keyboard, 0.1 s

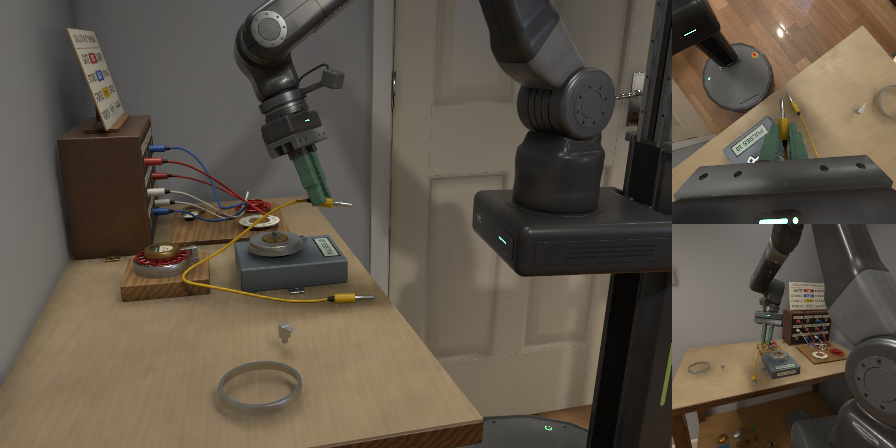R -25 213 826, 36 92 -16, -33 -4 -94, 13. Base. Camera 363, 0 30 95, 100 1 0

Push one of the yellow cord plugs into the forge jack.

> a5 r3 w3 e4 j1 x13
